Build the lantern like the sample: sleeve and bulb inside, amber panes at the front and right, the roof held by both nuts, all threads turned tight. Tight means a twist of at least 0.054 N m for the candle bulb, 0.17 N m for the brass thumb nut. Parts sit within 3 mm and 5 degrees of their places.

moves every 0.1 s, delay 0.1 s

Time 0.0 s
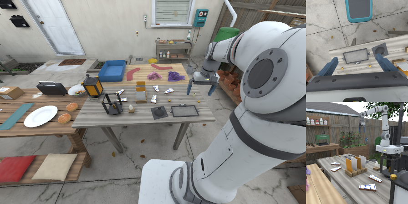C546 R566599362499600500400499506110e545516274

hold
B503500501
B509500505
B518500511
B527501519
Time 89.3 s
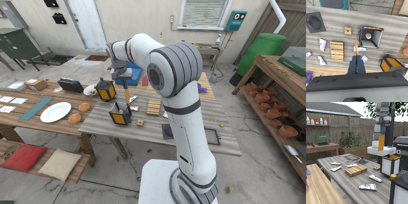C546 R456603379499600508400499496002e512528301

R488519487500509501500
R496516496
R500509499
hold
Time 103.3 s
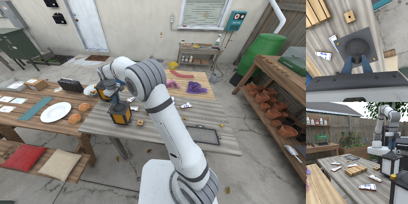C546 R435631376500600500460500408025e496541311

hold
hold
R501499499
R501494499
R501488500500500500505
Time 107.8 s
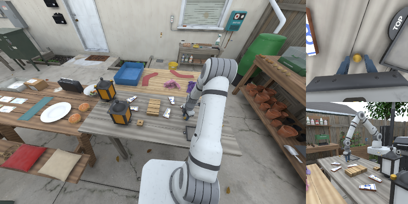C546 R571687383500600499528499404041e560549335

hold
R500500500500500500476
hold
hold
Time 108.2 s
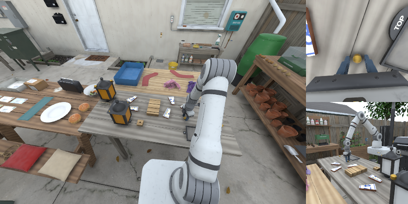C546 R571688383500600499528499404039e560550335

hold
hold
hold
R500499500500500500492
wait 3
R500493500
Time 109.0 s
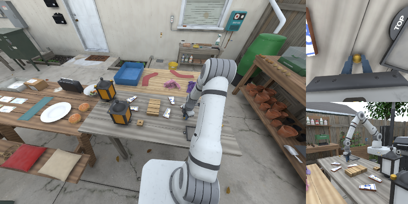C546 R571688383500600499528499404024e560550335

R499484499
R494471498500498500500
R485462498500495500500
R471461496500490500500
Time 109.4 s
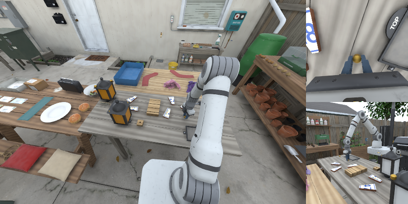C546 R570683383500600499529499404024e558545331

R457467495500485500500
R450472494500482500500
R448475494500482500500
R448475494500482500500
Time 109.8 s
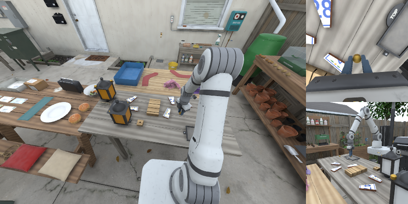C546 R554667381501600500547500412024e548536322

R447476494499481501500
R447476494499481501500
R447476494500482501500
R447475494500482501500
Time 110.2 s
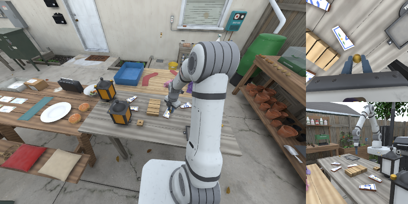C546 R532657378501600500569499428024e538530314

R447475494500481500500
R448476495500481500500
R448476494500482501500
R447476494500482501500
